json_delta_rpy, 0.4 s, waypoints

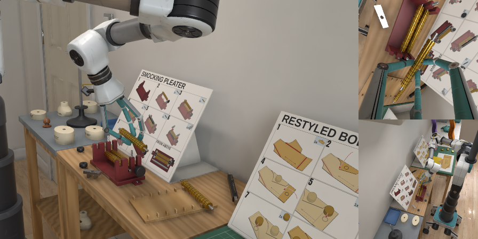R 385 -19 129, 46 10 -88, 88 7 47, 25, tips 0 -18 202, 17 9 199, -18 8 200. Camera 4 -1041 500, 44 85 -28, 89 -45 3

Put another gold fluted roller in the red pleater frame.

{"arm": {"position": {"x": -5.9, "y": 72.6, "z": -22.9}, "rotation": {"roll": -4.7, "pitch": 13.7, "yaw": 1.2}, "grip": 0.06, "thumb": {"thumb_x": 0.0, "thumb_y": 17.3, "thumb_z": -4.9}, "index": {"index_x": -5.5, "index_y": -11.0, "index_z": -3.1}, "middle": {"middle_x": 5.9, "middle_y": -10.8, "middle_z": -3.2}}}
